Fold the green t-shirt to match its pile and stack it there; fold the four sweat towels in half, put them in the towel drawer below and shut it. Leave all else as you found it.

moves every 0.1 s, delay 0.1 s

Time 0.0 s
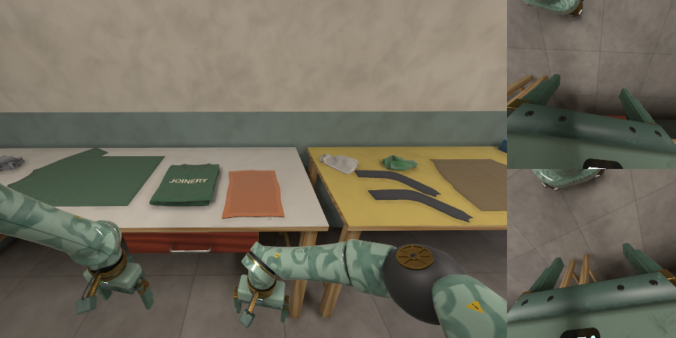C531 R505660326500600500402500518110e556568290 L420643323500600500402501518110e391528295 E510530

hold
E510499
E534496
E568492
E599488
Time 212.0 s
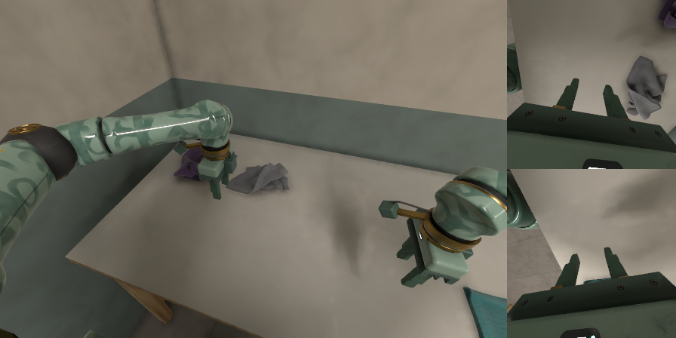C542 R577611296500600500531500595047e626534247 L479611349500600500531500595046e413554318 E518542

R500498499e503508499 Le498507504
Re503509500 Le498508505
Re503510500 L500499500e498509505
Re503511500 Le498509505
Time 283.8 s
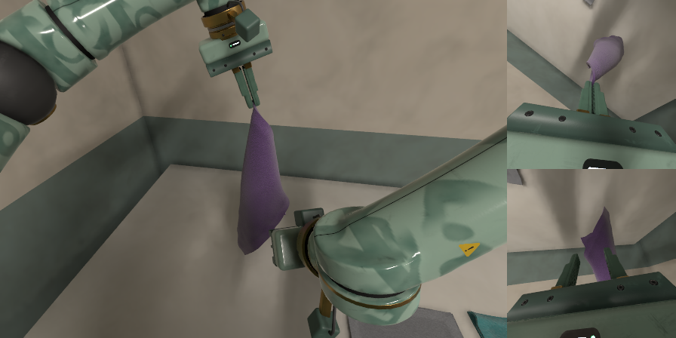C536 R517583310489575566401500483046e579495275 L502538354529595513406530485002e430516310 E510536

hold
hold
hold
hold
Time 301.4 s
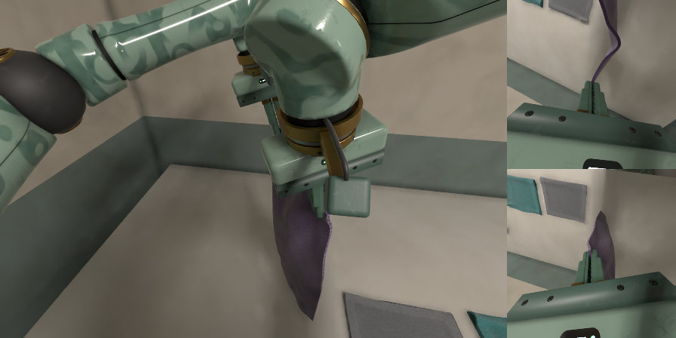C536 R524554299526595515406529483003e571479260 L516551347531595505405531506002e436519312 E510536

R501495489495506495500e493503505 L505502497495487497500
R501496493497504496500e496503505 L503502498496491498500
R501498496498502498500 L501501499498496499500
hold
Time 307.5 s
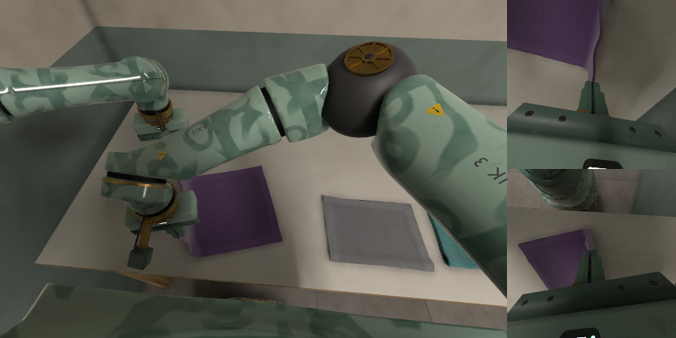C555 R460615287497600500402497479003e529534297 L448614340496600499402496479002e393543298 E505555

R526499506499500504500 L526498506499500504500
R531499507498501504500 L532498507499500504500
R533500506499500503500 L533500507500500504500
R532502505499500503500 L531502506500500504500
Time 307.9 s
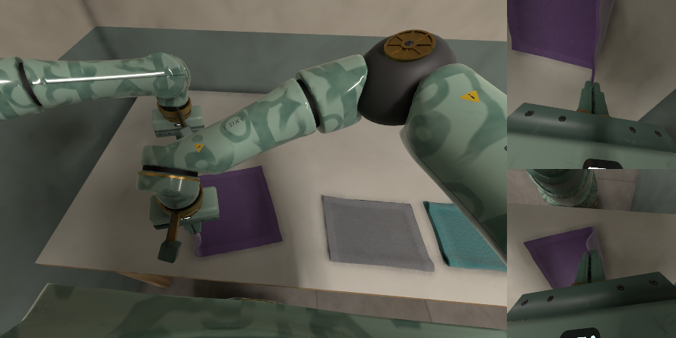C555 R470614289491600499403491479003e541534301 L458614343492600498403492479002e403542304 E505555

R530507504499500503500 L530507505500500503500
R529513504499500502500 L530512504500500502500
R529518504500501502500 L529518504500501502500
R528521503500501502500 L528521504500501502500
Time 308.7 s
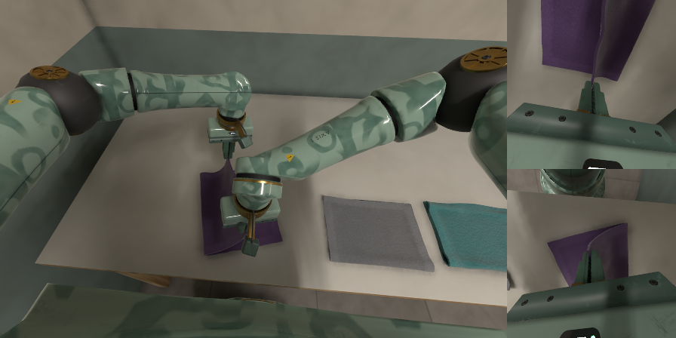C555 R494626293485599498403485479003e567539304 L482625347485599496403484479002e433550312 E505555

R525522504e522513496 L526522504
R525523503e522515495 L525523504
R525523503501501500500 L525523504
R523523503 L523523504501501500500
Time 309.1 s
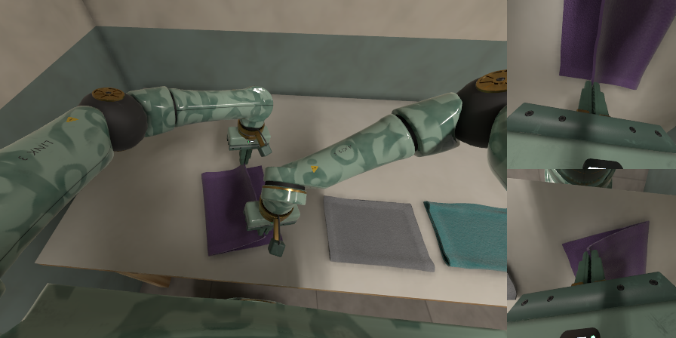C555 R507637295485599497403485479003e577545302 L495636349484599496403483480002e448558310 E505555

R518519502 L518519503
R512513501 L512513502
R506506501 L506506501
L501502500501500500500
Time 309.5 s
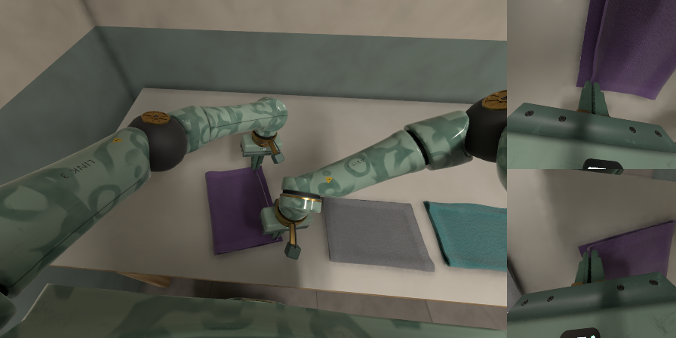C555 R515645296485599498403485480003e582549300 L503645350484599496403484480002e463564305 E505555

hold
hold
hold
hold
R500500500
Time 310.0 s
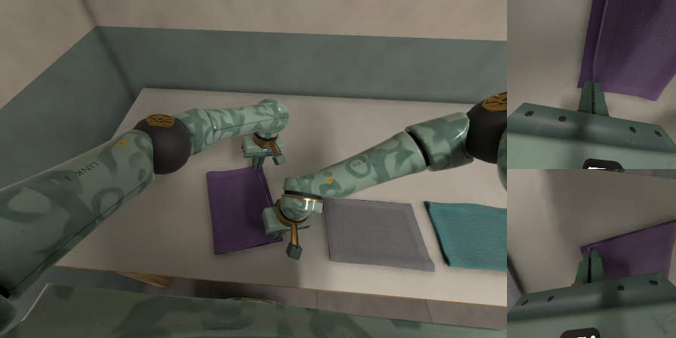C555 R515645296485599498403485480003e582550300 L504645350484599497403484480002e463564305 E505555

L500500500
hold
L500500500
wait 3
R500499499 L503499501
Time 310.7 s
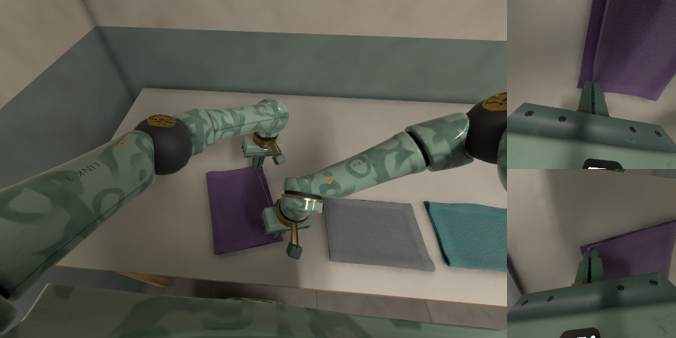C555 R515646296485599498403485480003e582550300 L504645350484599497403484480002e464564305 E505555

R501499498 L506499501
L505500500
hold
hold
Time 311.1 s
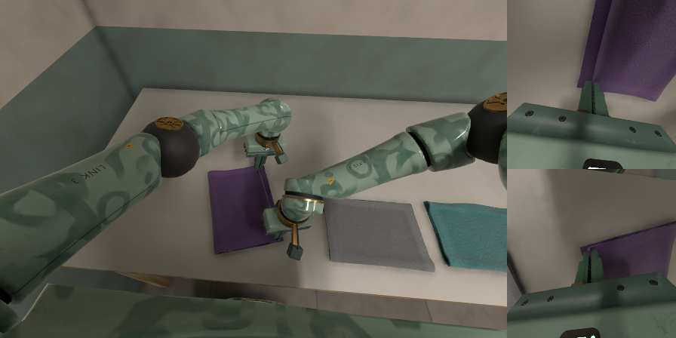C555 R515645296485599498403485480003e583550300 L505645350484599497403484480002e467564303 E505555

hold
R502499500500500498533 L502499500501500497533
R504499500501500496500 L504499500501500495500
R504498501501500495500 L504499501501500495500
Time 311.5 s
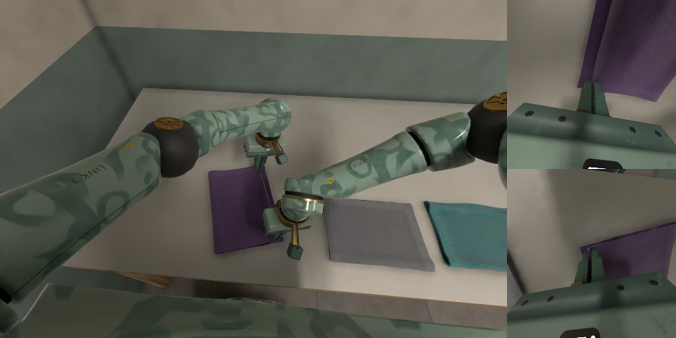C555 R516645296486599498403486480017e582549300 L506645351486599497403486480017e465564304 E505555

R504498501501500495500 L504498501501500495500
R503499500501500496500
L501499500500500498500
hold
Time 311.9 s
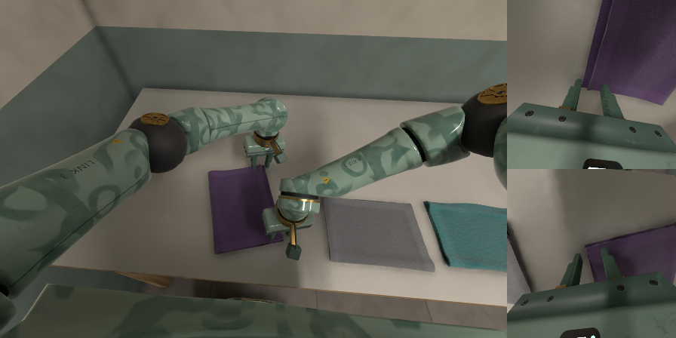C555 R517645296493600500402493480036e579547301 L507645351492600498402492480035e461564306 E505555

hold
hold
hold
R501491500 L500491499
R501482501500500499500 L501482499501500499500
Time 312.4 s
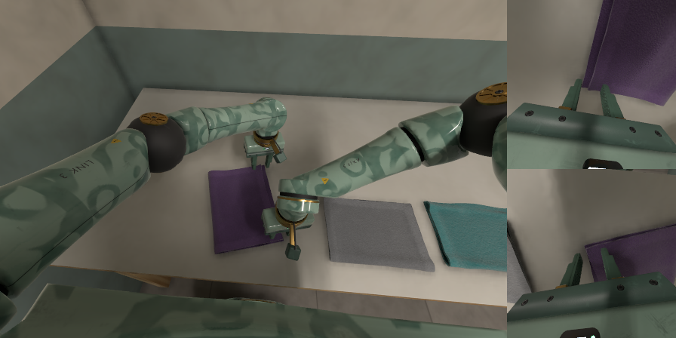C555 R517645296493600500402493480036e579547301 L508644351493600498402493480035e461564306 E505555

R500473501500500498500 L501472500501500498500
R499467500500500498500 L499467499500500498500
R498464500500500498500 L498464499500500498500e482477510
R497465499500500497500 L497464498500500498500
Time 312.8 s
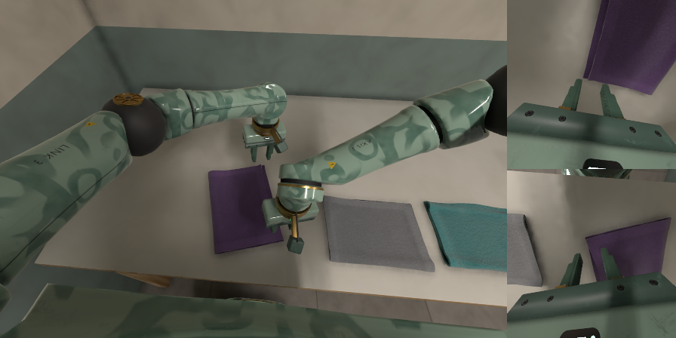C555 R518632297495600500402496480036e580539301 L508632351496600499402496480035e454558310 E505555

R496465498 L495464498500500498500
R495466498500500498500 L493466498500500497500
R496473499500500498500 L494473498
R497481499 L495481498
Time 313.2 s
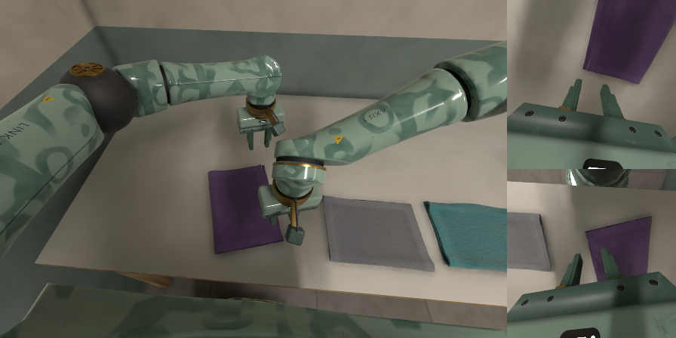C555 R516619297498600500402498480036e579528301 L505619351499600500402499480035e445549313 E505555

R498491499500500499500 L497490499
R500497499
hold
hold
hold
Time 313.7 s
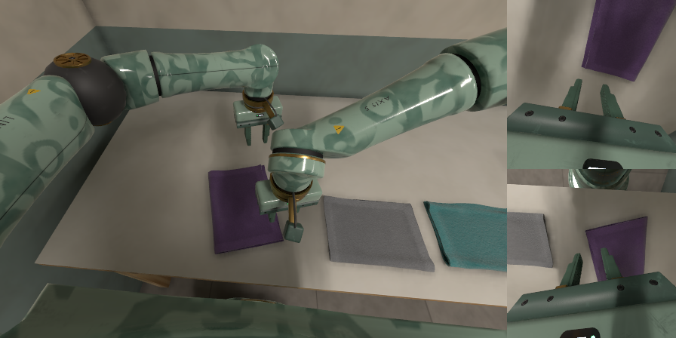C555 R515614296500600500402500480036e578524301 L504614350499600500402499480035e442546313 E505555

B500499500
B499497500
B498495500
B498492500
B498490500
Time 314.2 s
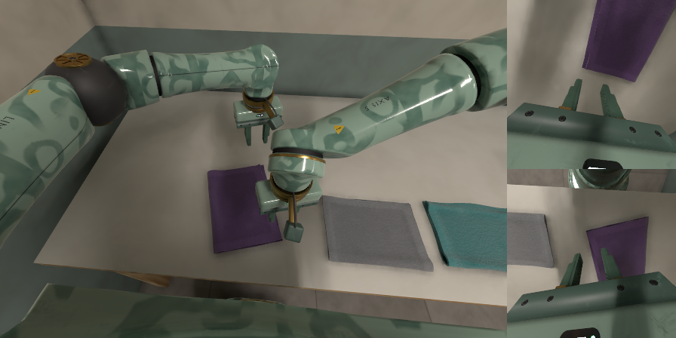C555 R515614296500600500402500480036e578524301 L504614350499600500402499480035e442546313 E505555

R500500500 B497488500
B496486500
B496484500
B496482500
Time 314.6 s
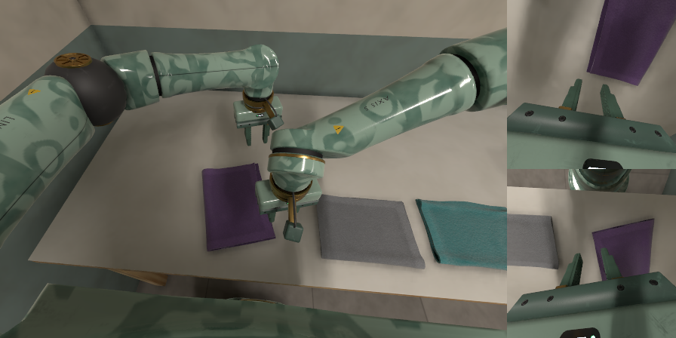C555 R515614296500600500402500480036e578524301 L504614350499600500402499480035e442546313 E505555

B495480500
B494478500
B494476500
B493474500
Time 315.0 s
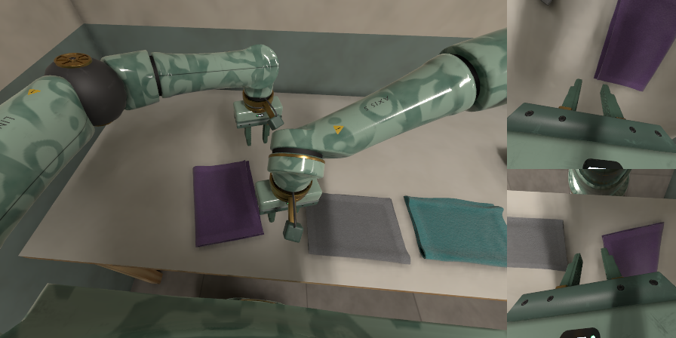C555 R515614296500600500402500480036e579524300 L504614350499600500402499480035e443546313 E505555

B493472500
B493470500
B492468500
B491467500
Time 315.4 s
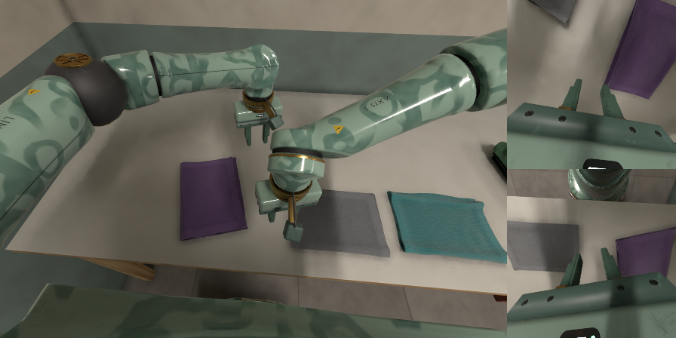C555 R515614296500600500402500480036e580524300 L504614350499600500402499480035e444546313 E505555

B491465500
B491463500
B490461500
B489460499
